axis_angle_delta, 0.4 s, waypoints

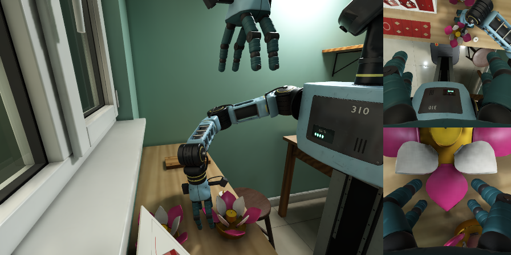R 460 -128 49, -16 7 -98, 34 94 1, 71, tips 19 -44 131, 19 43 131, -19 42 131, -19 -42 131. L 411 -28 512, 0 0 -100, 0 -100 0, 112, tips 19 66 131, 19 -66 131, -19 -66 131, -19 66 131. Base. Camera 631 314 498, -27 -92 -30, -96 29 -3

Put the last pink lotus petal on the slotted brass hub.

right position: 0.0 0.0 2.3; gripper: 7.0; thumb: 0.0 0.0 0.0; index: 0.0 0.1 0.0; middle: 0.0 0.1 0.0; ring: 0.0 -0.2 0.1
left position: 0.0 0.0 0.0; rotation: -0.84 -0.51 -0.18 0.1
base: 0.0 0.0 0.0
